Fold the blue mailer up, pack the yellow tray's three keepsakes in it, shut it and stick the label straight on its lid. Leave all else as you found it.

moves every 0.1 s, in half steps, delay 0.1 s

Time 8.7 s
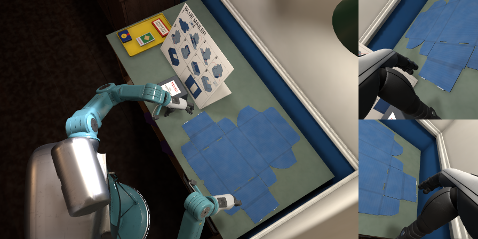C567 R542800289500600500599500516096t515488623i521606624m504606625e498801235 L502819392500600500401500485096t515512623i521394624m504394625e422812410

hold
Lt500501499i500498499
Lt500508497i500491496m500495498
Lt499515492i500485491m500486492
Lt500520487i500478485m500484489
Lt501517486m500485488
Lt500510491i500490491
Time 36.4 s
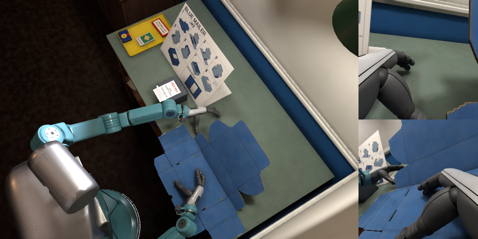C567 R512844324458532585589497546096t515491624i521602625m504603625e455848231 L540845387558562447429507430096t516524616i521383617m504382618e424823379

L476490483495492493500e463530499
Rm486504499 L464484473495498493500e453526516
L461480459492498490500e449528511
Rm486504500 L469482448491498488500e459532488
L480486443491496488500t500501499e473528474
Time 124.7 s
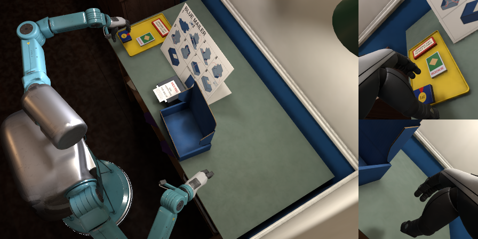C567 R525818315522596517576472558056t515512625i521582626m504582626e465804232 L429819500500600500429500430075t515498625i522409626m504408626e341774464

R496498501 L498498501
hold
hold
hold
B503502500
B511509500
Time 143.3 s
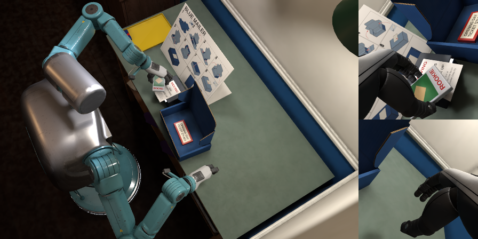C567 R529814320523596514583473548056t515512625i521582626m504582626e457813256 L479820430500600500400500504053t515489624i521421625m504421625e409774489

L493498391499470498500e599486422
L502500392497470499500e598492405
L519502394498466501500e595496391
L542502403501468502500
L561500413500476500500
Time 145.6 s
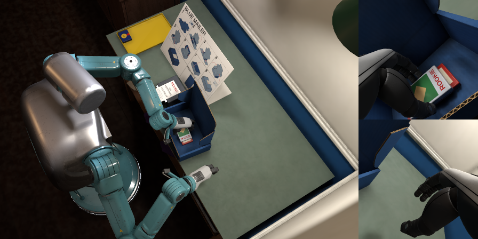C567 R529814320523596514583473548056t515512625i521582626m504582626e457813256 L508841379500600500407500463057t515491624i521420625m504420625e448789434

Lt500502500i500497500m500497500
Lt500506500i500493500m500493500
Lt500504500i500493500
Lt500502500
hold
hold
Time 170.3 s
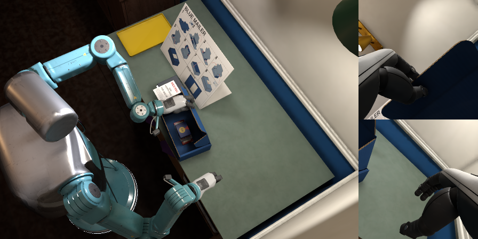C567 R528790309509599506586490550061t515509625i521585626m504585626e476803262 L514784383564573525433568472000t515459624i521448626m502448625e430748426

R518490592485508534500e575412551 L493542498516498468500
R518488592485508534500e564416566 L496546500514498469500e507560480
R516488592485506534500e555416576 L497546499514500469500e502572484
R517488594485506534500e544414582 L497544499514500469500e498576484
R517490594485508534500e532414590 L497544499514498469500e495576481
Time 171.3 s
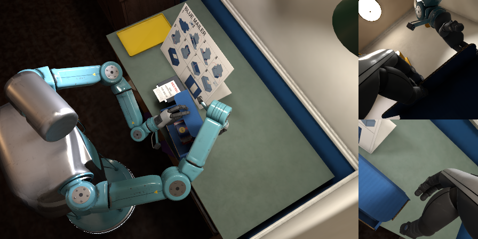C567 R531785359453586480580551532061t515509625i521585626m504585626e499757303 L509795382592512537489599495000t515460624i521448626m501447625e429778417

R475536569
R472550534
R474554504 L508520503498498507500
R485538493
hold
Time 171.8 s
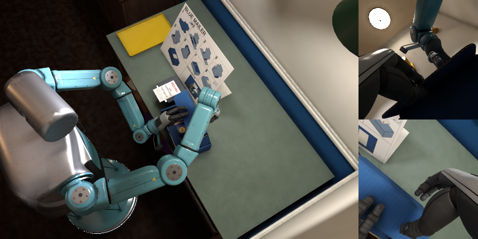C567 R524795373453586480580551532061t515509625i521585626m504585626e496760311 L509796381593504537497600498000t515460624i521448626m501446625e428783415

hold
hold
hold
R503502501
Rt501504500i500495500m500495500 L508520503t503478491i498517493m503508496
R503506501499500503500t501510500i500490500m500489500 L508524503t500498500i500502500m500501500
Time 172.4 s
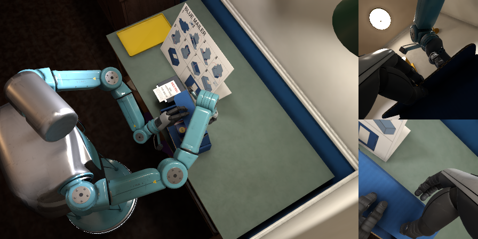C567 R523797372453586481580551532061t515509625i521585626m504585626e496762310 L509796381593503537497600498000t515460624i521447626m501446625e428783414

R504508500t501504500i500498500m500498500 L508526503t500501500i500499500m499500500e492518501
R503506501t500507499i500496499m500498499 L505522502498500507500t500502499m499500499e488522502
Rt500503499i500499499m500500499 L506516504t500501499i500498500m500501498e490518502
Rt500505499i500495499m500496499 L505512502t500501499i500500499m500500498e492514501
Rt500504500i500495500m500496500 L505512502t500506500i500492498m500495499e493516498
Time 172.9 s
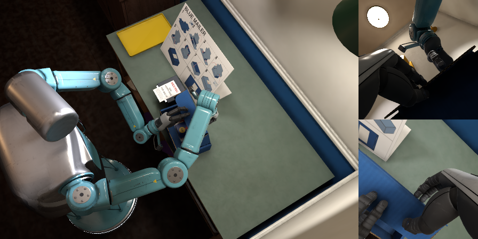C567 R523798372452586480579552532046t516518624i521579625m504580625e496762311 L509799382593506537495600497007t515464624i522443627m500441626e426786415

Ri500495500m500496500 L505512502t500514500i500485497m502489499e493516498
Rt500503500i500495500m500496500 L505510502t500513500i499485494m502488498e492514497
Rt500503500i500495500m500495500 L503510503t500506500i499486495m504491498e492514497
Rt500505499 L482506509i500496499m504496499e480518516
Rt500506499 L439502521i500504503m504499501e455532551
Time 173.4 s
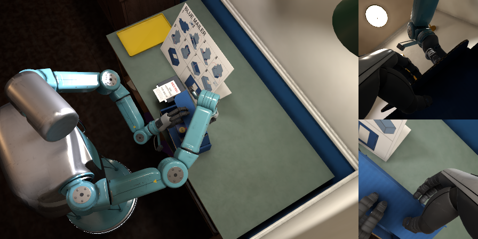C567 R523797372452585480579552532042t515519624i521575625m504577626e496762311 L509801382593507537494600497035t515476624i521425622m503427624e424790415

R500504500501500497500 L414496539499498503500t500499500i500507503m501503501e430538576
R497506499502500495500 L419494563498500505500m499504501e417532585
R497508499503500492500 L438494584498500507500e420508586
R499510498505500490500m500498499 L452496598497500510500e428484585
R499510498505502490500t501506499 L458498604495500510500m499501500e433468581
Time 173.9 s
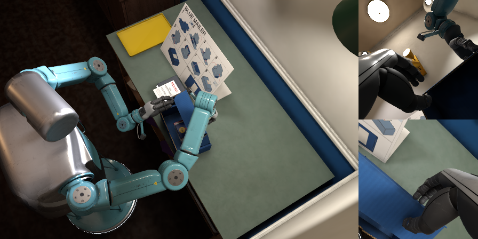C567 R523798373456588482581548533041t515519624i521574625m504575626e497763309 L490801397592513537488599496030t515475624i521431625m505431625e407796434

R499510498503500490500 L461498605494500513500e430462576
R500508500503500490500 L470498584495498510500e442466556
R500508500505500490500t500504500m500499500 L484498542
R497512497505500485500i500501500 L497500510
R484516491509500477500t500502500i499500500
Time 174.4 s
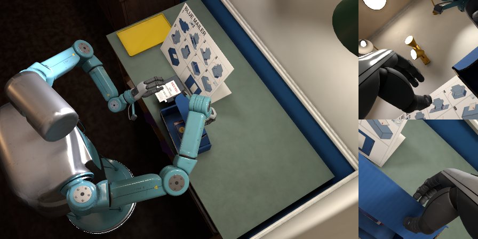C567 R523799372465592486586538535038t515520624i521572625m504574625e498766305 L483800417591521537481598492029t515475624i521431625m504431625e391788450

R472518487510500470500t500499500i500502500m500501500
R464520484513500467500
R467520487513500472500
R482514492507500485500t500502501m500500501
hold
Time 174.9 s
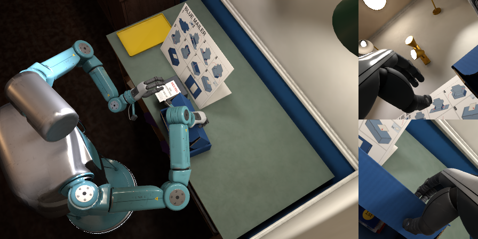C567 R517802370489599496592512538042t515517624i521575625m504575625e498773293 L483800417591521537481598492029t515475624i521431625m504431625e392788450

hold
R500500500500500500500t501504500
hold
Rt501504499
Rt501504499m500499499
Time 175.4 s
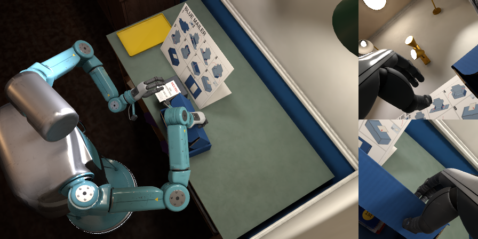C567 R517802370489599496592511537042t515518625i521575625m504575626e498773292 L483800417591521537481598492029t515475624i521431625m504431625e392788450

hold
R495510498502500493500
R470532488511500468500t501504499i500499500
R446552478520500445500t501504500
R446554478521500449500m500498500
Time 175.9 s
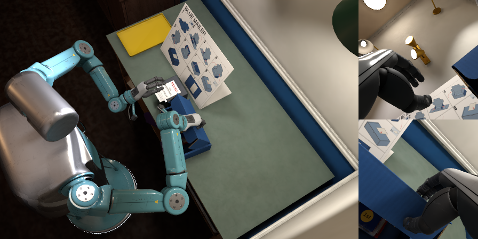C567 R514805368506600502593494537042t515519624i521576625m504576625e497775289 L483800417591521537481598492029t515475624i521431625m504431625e392788450

R460546485517500459500i500497500
R470542490514500465500t500505500m500497500
R475538490512500470500
R485524495508500482500t501506500m501497500 L501500502
R496512500t501507499i500497500
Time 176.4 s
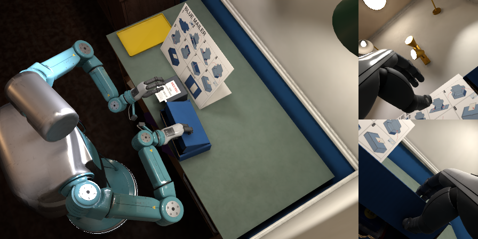C567 R505815365539591516584458534043t515517625i521576625m504576625e492787281 L483800417591521537481598492029t515475624i521431625m504431625e392788450

Ri500496500
Rm500496499
R499508498501498497500t501507499 L495502498499500503500
R492522497505500485500t501508499e493512494 L475510490494498513500
R485536493510500475500i500496500m500496500e485524495 L454516486490494523500
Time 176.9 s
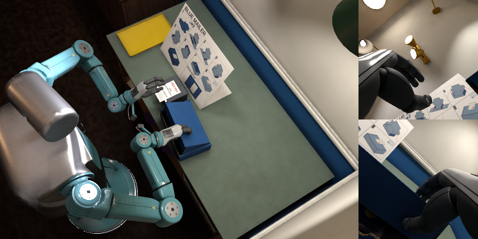C567 R505816365543589517582454533042t515518625i521575626m504575625e491789280 L482801417590523537479597491029t515475624i521431625m504431625e391788450

R481538494510500477500 L444520483487492528500
R483534494i500496499m500495499 L444520483487492528500
R485522495497500508500t500508499i500495499 L444520483487492528500e482506503
R488512496490500523500 L444522483485492529500e485506501
R492506497486500531500 L447526484485492529500e486512497
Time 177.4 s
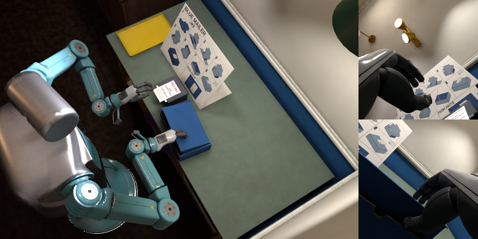C567 R501823363547586519580449532039t515521624i521574626m504575626e489793279 L465808411576552538454585476029t515475624i521431625m504431625e384790452

R495508498485500534500 L456534487488494526500e490516495
R497510497486500535500t500504499 L486556497493496515500e495518491
R497510499488500535500i500499500m500496499 L513568506497498508500e500516489
R500510500487500533500t500497500 L515546507
R500510500488500530500t500495501i500502500
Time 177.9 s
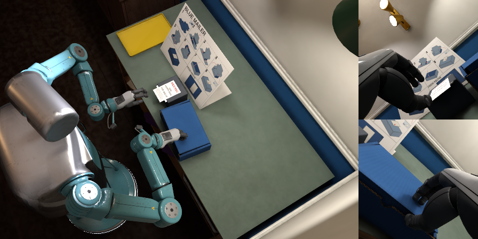C567 R499826362521597508590477536031t515525624i521571625m504572625e490791280 L461820411567564537444577469029t515475624i521431625m504431625e383794450

R500508500490500525500t500495501m500501501
R500508500493500520500i500501500m500503501
R501508502496500512500t500498500m500504501
R500506500
hold
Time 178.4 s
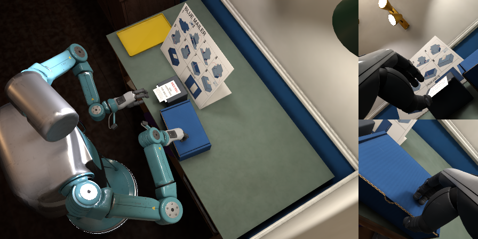C567 R499827362503600502593496537038t515520624i521574625m504573625e491789281 L461821411567564537444577469029t515475624i521431625m504431625e383794450

R499500498
R501480491
R501456485e512476491
R500444483e514470492
R500450483
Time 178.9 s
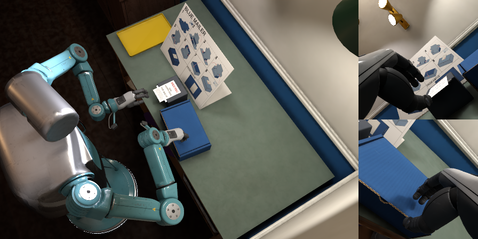C567 R498821360503600502593496537039t515519624i521574625m504574625e492787280 L461821411567564537444577469029t515475624i521431625m504431625e383794450

R500470489i500501500
hold
hold
L505504502t500501500
L525524514503500492500t500499500i500501500
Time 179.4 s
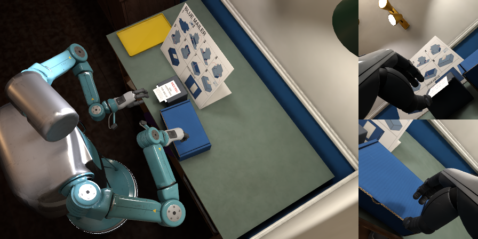C567 R498816358503600502593496537040t515520624i521575625m504574625e494784279 L461821411567564537444577469029t515475624i521431625m504431625e383794450

L544544526506498487500t501490498i500506499m500503499
L549540528505500490500t500498500i500501500m501500500
L547522527504500494500t501490498i500506499m500504500e519498495
L543510524t499504501i500498501m500500501e521490498
L540506521
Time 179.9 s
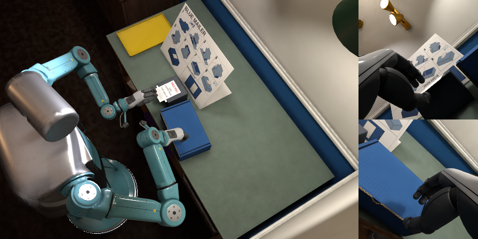C567 R498816358503600502593496537040t515520624i521575625m504574625e494784279 L473829418572557540450582472018t516468623i521436625m504434625e386796448

L525502514
hold
hold
hold
Lt500495500i500506500m500505500
hold
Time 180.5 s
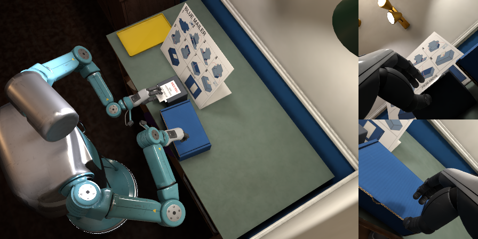C567 R498816358503600502593496537040t515520624i521575625m504574625e494784279 L477829420572557540450582472026t515474624i521433626m504433625e388795447

Li500506500m500505500
Lt500496500i500506500m500505500
Lt500497500i500506500m500505500
Lt500497500i500507500m500505500
Lt500496500i500507499m500505500
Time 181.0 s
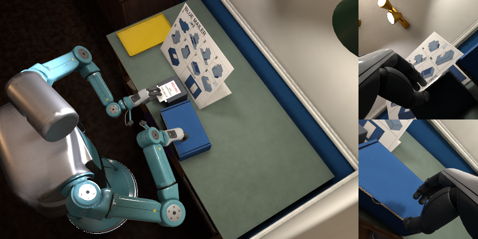C567 R498816358503600502593496537040t515520624i521575625m504574625e494784279 L477829420572557540450582472010t515467624i521443626m504442625e388795447

Lt500496500i500506499m500505500
Lt500496500m500506499
Lt500495500i500501500m500504500
Lt501493498i500505498m500502499
Lt503478491i499515493m501507496
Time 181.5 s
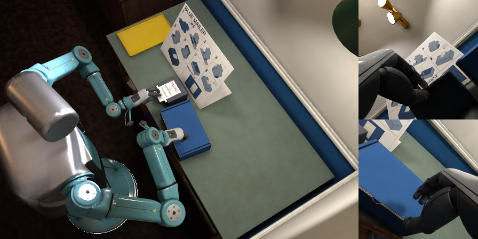C567 R498816358503600502593496537040t515520624i521575625m504574625e494783279 L477829420572557540450582472003t515465625i521447626m504447626e388795448

Lt505466483i498524488m501512493
Lt505465481i497526486m501514492
L494498496i496526486m501514492
L481490490i497526485m501514492
L468476484
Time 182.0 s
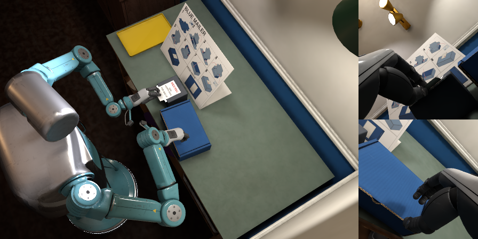C567 R499816358503600502593497537040t515520624i521575625m504574625e494784279 L476827420572557540450582472000t515458623i521449625m502448625e387795448

L457460478t505468482i497525486m503512493
L462446478499500498500i497526486m500513493e492486514
L464434479502500495500e496484512
L465424481506500489500e495486510
L469416482510500481500i497525486m496514492e498490507
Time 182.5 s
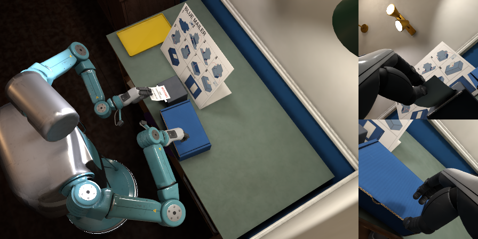C567 R498816358503600502593496537040t515520624i521575625m504574625e494784279 L467814414573555540452584473000t516458622i521450625m509448625e385792451

L479436489511500483500e501494504
L492470497
hold
hold
L500500500499500498500t507469483
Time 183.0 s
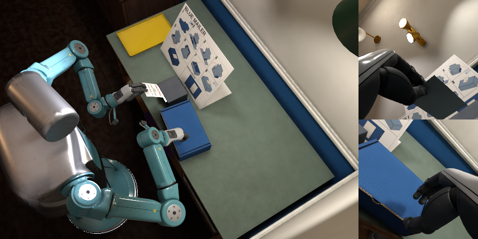C567 R498816358503600502593496537040t515520624i521575625m504574625e494784279 L463803412578546543460589478000t515457622i521450625m506448625e385791452

hold
hold
R511500506497484499500t500502500i500498500m500499500 L528504468504502494500e526524473
R524500512497466497500t500509499i500494499m500497499 L557506437506504489500e550546447
R530500512499460496500t500503500i500498500m500499500 L570506424506506487500e563544435
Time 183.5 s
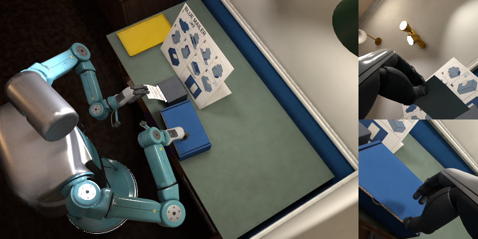C567 R500816359504600501589496545038t515521624i521574625m504574625e494783278 L467803408580542543463591480000t515458622i521450625m506448625e387793450

R528500513499460498500t500509498i500494499m500496499 L568506425506506487500e566530436
R527498515499462498500t500496500i500502500m500500501 L568506425506506487500e566522432
R527498515499462496500i500502500 L568506425506506487500e561516430
R527500513499462496500m500501500 L568506425506506487500e556512429
R527500513499460498500t500498501 L567508427506506487500e552508429
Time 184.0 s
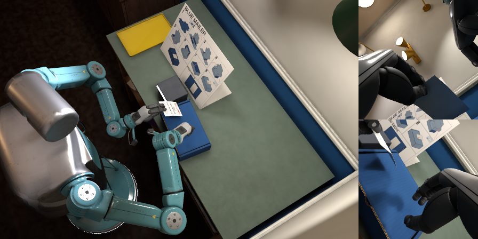C567 R508816363506600501567495574034t515523624i521572625m504572626e495778272 L486804388586530541474596487000t515458622i521450625m506448625e404801431

R527498513499460498500 L564516439506506489500e545506432
R528498513499462496500 L559524454505504492500t508469482e532504438
R527500515497462497500 L545538478e516506453
R527500515497460497500 L530548499500502500500e504508471
R527498515499460496500 L508550503499502503500
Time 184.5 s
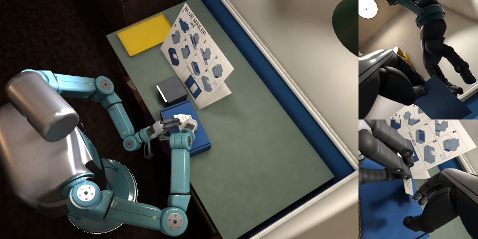C567 R515816367508600501536496593035t515521625i521572625m504572625e496775271 L501811376589521539481598491000t516458622i521450625m506448625e415803413

R527500513499460496500 L488548496498502507500
R527500513499460498500 L480546493497500510500
R527498513499462496500 L483540496495500508500
R528500513497462497500 L492524497496500506500
R528500513497460497500
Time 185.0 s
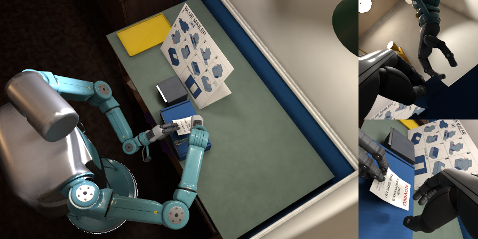C567 R522815371510599503500497600035t515522625i521572625m504572625e498773277 L499823375588527538475596489000t516458622i521450625m506448625e411807410

R527498513499460496500 L500500500
R524500512499462496500
R514500510499476498500
R506500504499492498500
Lt509469482i497524486m499515491
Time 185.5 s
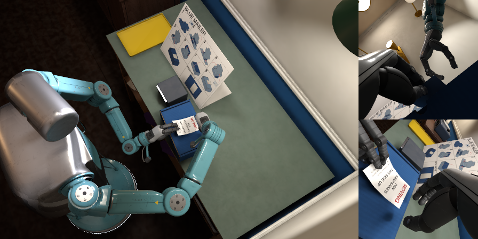C567 R528815374510599505471498596035t515522625i521572625m504572625e498772287 L499823375588528538475596489000t516458622i521450625m506448625e411808410

hold
R497504503
R479518523 L501500497500498500500
R460532541 L502500493500496500500i497524487m500513492
R460540545 L502500493
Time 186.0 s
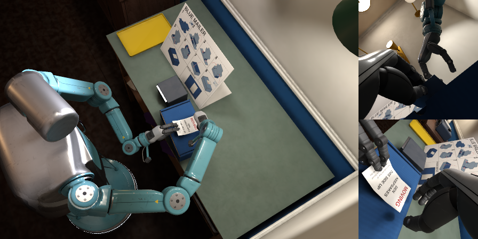C567 R525818377511599504471499596035t515522625i521572625m504572625e498773289 L499823374588528539475596489000t516458622i521449625m505449625e411808409

R467542536 L500500496500498500500m501512493
R480538520 Li497525486m502508496
R492534507 L499500498
R500520500 Lt507470483m501510494
hold
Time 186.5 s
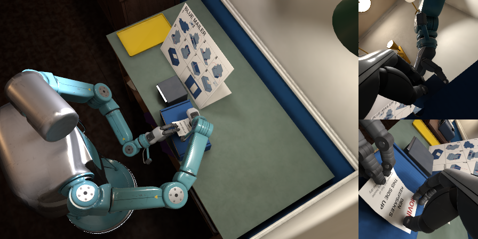C567 R519826384511599505472499596036t515521625i521572625m504572625e496778294 L499823373587528540475596488000t517457622i521449626m504449625e412808408

L499500498500500500500
hold
L500500500
L501500502500502500500
L500500504500504500500
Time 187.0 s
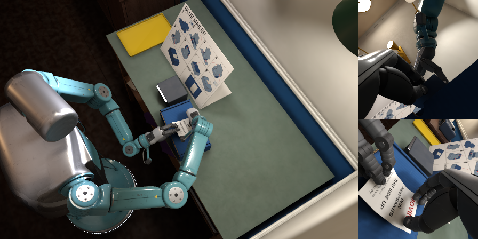C567 R519826384512599504472499596036t515521624i521572625m504572625e496778294 L499823373587528540475596489000t517457622i521449626m504449625e412808407

Ri500500501 L499500509500506500500
L499500509500506500500
L499502509
hold
Rt499500500
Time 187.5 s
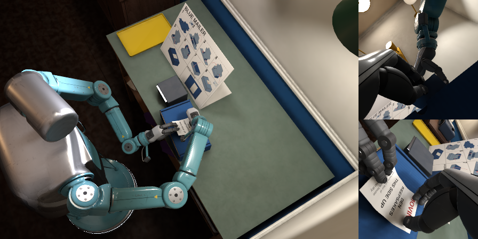C567 R519826384512599505472499596036t516521624i521572626m504572625e496778294 L499823374589527537475596490000t517457622i522449626m504449625e411808411

hold
Lt505477489i497520491m501508496
Lt502492497i499507498m500503499
Lt500501500i500499500m500499500
Ri500500499 Lt500501500
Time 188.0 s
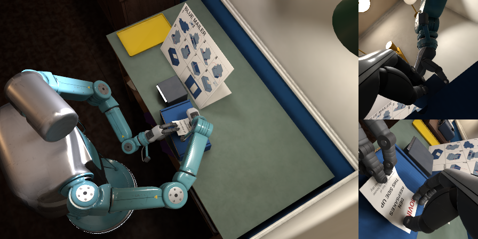C567 R519826384511599505472499596036t515521624i521572626m504572625e496778294 L499823374589527537475596490000t517458623i522448626m504448625e411808411

Lt500501500i500498500m500498500
Rt499500500 Lt500501500i500494501m500497500
Lt499505500i500490499m500493500
Lt498509501i500486500m500493500
Lt497511501m500494500
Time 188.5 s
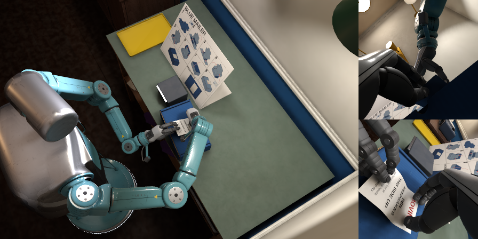C567 R519826384512599504472499596035t515522624i521572625m504572625e496778294 L499823375589528537474596490004t518462623i521444626m504443625e411808411

Rt500499500 Lt497510501i500497499
L501500502t496507501
Ri500500501 Li500503500
Rt500499501
Rt500502500m500499500 Lt496501500
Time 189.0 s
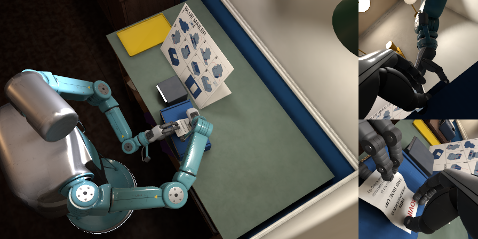C567 R519826384512599505471499596035t515521624i521572625m504572625e496778294 L499823375589527537475596490020t516473624i522438626m504439625e411808411

Rt501507499i500497499m500498499 Lt496500500
Rt501508499m500498500 L498502501t496499500
Rt500505499m500499500 L490500497t497498500
Rt500501500i500500501 L480500493t498498500
Rt500498501i500501501m500501501 L476498492t498498500
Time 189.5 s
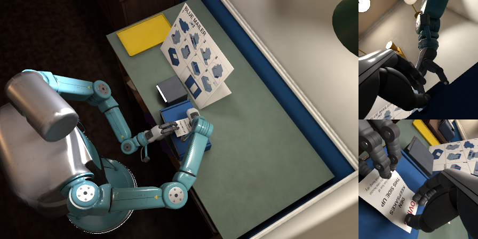C567 R519826384511599505471499596028t515526623i521569624m504570625e496778294 L497823374589528537474596490020t514473625i522439626m504439625e410808411

L472498487t499496499
Rt499497500m500501500 L471496485
Rt498497500i500502500 L471496485t500495499
L480498488t500495499
Rt498497501i500503501 Lt501494499
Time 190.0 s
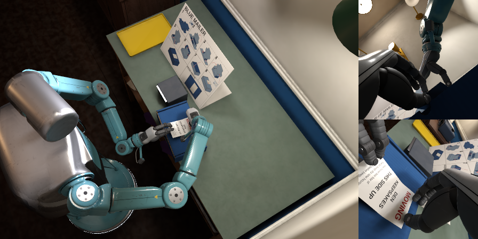C567 R519826384511599505471498596030t517525623i521569625m504571625e496778294 L491822372589527537474596490019t513472625i522439626m504439625e408809412

hold
Rm500501500 Lt501498499
hold
hold
Lt501501500
